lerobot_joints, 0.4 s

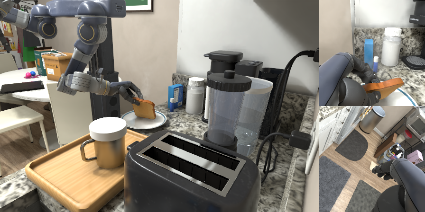R joints 4 114 -80 95 -102 99 -90, 423 65 303, 0 0 -100, 100 0 0, 96, tips 15 -12 123, 21 106 124, 4 106 125, -13 107 122, -28 104 102. L joints -62 31 120 120 84 89 -59, 69 461 96, -33 65 -69, 94 14 -32, 7, tips 15 -35 124, 24 -57 125, 7 -59 126, -10 -41 60, -22 -40 54. Torso joints 657. Camera 677 1014 400, -75 -55 -37, -60 80 2
{"right_j1.pos": 3.5, "right_j2.pos": 114.3, "right_j3.pos": -80.0, "right_j4.pos": 95.2, "right_j5.pos": -102.0, "right_j6.pos": 98.7, "right_j7.pos": -89.9, "right_grip.pos": 100, "right_thumb_x.pos": 14.9, "right_thumb_y.pos": -12.0, "right_thumb_z.pos": 123.1, "right_index_x.pos": 21.1, "right_index_y.pos": 105.6, "right_index_z.pos": 124.2, "right_middle_x.pos": 3.9, "right_middle_y.pos": 106.3, "right_middle_z.pos": 125.3, "right_ring_x.pos": -12.6, "right_ring_y.pos": 106.7, "right_ring_z.pos": 121.6, "right_little_x.pos": -28.2, "right_little_y.pos": 104.3, "right_little_z.pos": 102.2, "left_j1.pos": -61.9, "left_j2.pos": 30.9, "left_j3.pos": 119.9, "left_j4.pos": 120.4, "left_j5.pos": 84.4, "left_j6.pos": 88.9, "left_j7.pos": -59.4, "left_grip.pos": 8, "left_thumb_x.pos": 15.0, "left_thumb_y.pos": -35.4, "left_thumb_z.pos": 123.7, "left_index_x.pos": 24.0, "left_index_y.pos": -56.9, "left_index_z.pos": 125.2, "left_middle_x.pos": 6.8, "left_middle_y.pos": -58.8, "left_middle_z.pos": 125.5, "left_ring_x.pos": -9.7, "left_ring_y.pos": -41.2, "left_ring_z.pos": 59.8, "left_little_x.pos": -21.5, "left_little_y.pos": -40.4, "left_little_z.pos": 53.8, "t1.pos": 657.5}

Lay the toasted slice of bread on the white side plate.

{"right_j1.pos": 3.5, "right_j2.pos": 114.3, "right_j3.pos": -80.1, "right_j4.pos": 95.2, "right_j5.pos": -102.0, "right_j6.pos": 98.7, "right_j7.pos": -89.9, "right_grip.pos": 100, "right_thumb_x.pos": 14.9, "right_thumb_y.pos": -12.0, "right_thumb_z.pos": 123.1, "right_index_x.pos": 21.1, "right_index_y.pos": 105.6, "right_index_z.pos": 124.2, "right_middle_x.pos": 3.9, "right_middle_y.pos": 106.3, "right_middle_z.pos": 125.3, "right_ring_x.pos": -12.6, "right_ring_y.pos": 106.7, "right_ring_z.pos": 121.6, "right_little_x.pos": -28.2, "right_little_y.pos": 104.3, "right_little_z.pos": 102.2, "left_j1.pos": -60.0, "left_j2.pos": 28.4, "left_j3.pos": 116.4, "left_j4.pos": 112.6, "left_j5.pos": 82.3, "left_j6.pos": 89.3, "left_j7.pos": -70.0, "left_grip.pos": 0, "left_thumb_x.pos": 15.3, "left_thumb_y.pos": -39.4, "left_thumb_z.pos": 122.6, "left_index_x.pos": 22.9, "left_index_y.pos": -54.8, "left_index_z.pos": 124.7, "left_middle_x.pos": 6.6, "left_middle_y.pos": -56.6, "left_middle_z.pos": 124.7, "left_ring_x.pos": -9.8, "left_ring_y.pos": -41.3, "left_ring_z.pos": 59.7, "left_little_x.pos": -21.3, "left_little_y.pos": -40.4, "left_little_z.pos": 53.7, "t1.pos": 657.7}
